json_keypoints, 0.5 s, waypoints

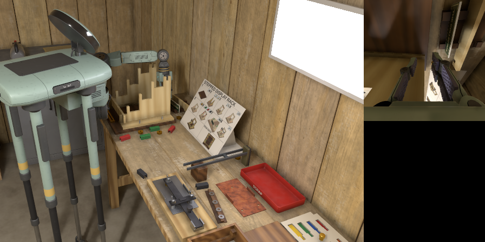R 726 18 128, -7 -19 -98, 96 -30 -1, 36. Base. Camera -643 -1435 1051, 63 61 -48, 70 -71 4
{"arm": {"points": [734.0, 40.4, 245.9, 699.1, 25.9, 128.7, 752.2, 9.5, 128.1]}, "base": [0.0, 0.0, 0.000]}

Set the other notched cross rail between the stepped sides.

{"arm": {"points": [842.3, -47.4, 218.9, 810.9, -59.5, 100.4, 864.9, -72.7, 100.5]}, "base": [0.0, 0.1, 0.000]}
